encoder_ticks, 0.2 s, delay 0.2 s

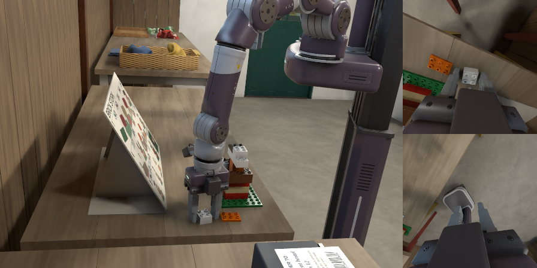R joints 38 -2 34 116 0 32 -18, 285 -361 323, 1 0 -100, -33 -94 0, 37. L joints 55 68 25 74 0 13 70, 288 517 17, 0 0 -100, 81 58 0, 48. Torso joints 799. Base. Camera 142 1306 525, 19 -92 -35, -97 -23 7
2477,2024,2438,3364,2050,2410,1839,37,2677,2827,2329,2889,2051,2195,2843,48,799,0,0,2048

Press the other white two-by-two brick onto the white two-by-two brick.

2477,2024,2438,3364,2049,2410,1839,37,2678,2827,2329,2888,2050,2195,2843,8,799,0,0,2048
